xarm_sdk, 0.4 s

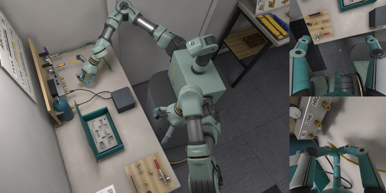R 598 -250 79, 58 19 -80, -76 -24 -61, 1, tips 0 -8 130, 8 2 134, -9 2 134. L 247 228 332, 17 1 -99, 44 -90 7, 142, tips 0 82 147, 71 -41 147, -71 -41 147. Base. Camera 474 484 1166, -17 -44 -88, -96 26 6
right.set_servo_cartesian([597.7, -250.0, 78.5, -142.7, 0.1, -72.3])
right.set_gripper_position(6)
right.move_thumb(0.0, -7.6, 129.9)
right.move_index(8.3, 2.1, 134.1)
right.move_middle(-9.0, 2.2, 134.0)
left.set_servo_cartesian([246.7, 227.7, 332.2, 176.0, -8.8, 26.8])
left.set_gripper_position(850)
left.move_thumb(0.0, 82.0, 146.6)
left.move_index(71.1, -41.0, 146.5)
left.move_middle(-71.1, -41.0, 146.5)
base.move(0.0, 0.0, 0.0)

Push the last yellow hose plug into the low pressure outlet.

right.set_servo_cartesian([639.1, -251.3, 79.1, -142.3, -0.1, -80.8])
right.set_gripper_position(0)
right.move_thumb(0.0, -1.0, 125.6)
right.move_index(-9.7, -5.9, 119.1)
right.move_middle(8.8, -4.9, 119.6)
left.set_servo_cartesian([246.9, 227.8, 332.1, 176.0, -8.9, 26.8])
